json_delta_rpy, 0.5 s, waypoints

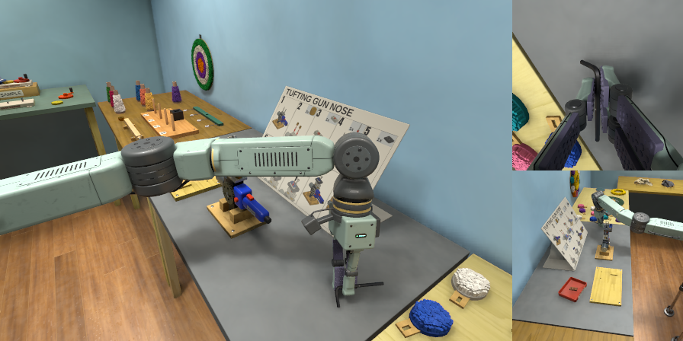R 820 -333 31, -12 -23 -97, 48 84 -26, 5. Base. Camera 483 -530 476, 49 72 -49, 83 -56 0

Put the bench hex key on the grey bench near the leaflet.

{"arm": {"position": {"x": 2.7, "y": 5.0, "z": -4.2}, "rotation": {"roll": 9.1, "pitch": -4.7, "yaw": 0.6}, "grip": 0.05}, "base": {"forward": -0.2, "left": -0.2, "turn_left": 0.0}}
